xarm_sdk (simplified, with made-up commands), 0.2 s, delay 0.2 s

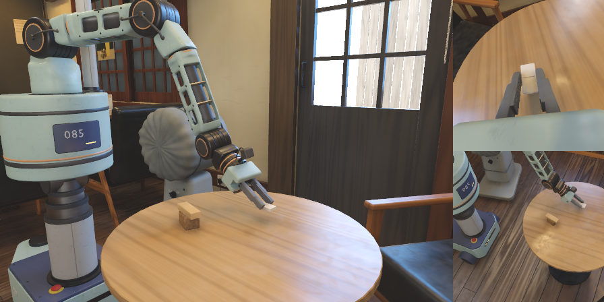R 777 168 659, 83 -4 -56, -5 -100 0, 23. Camera 1201 -432 953, -67 72 -21, 73 68 -1
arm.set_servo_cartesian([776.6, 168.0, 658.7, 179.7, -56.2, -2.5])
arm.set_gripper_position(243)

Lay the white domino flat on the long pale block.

arm.set_servo_cartesian([697.2, 76.9, 682.0, 179.9, -56.2, -11.1])
arm.set_gripper_position(149)
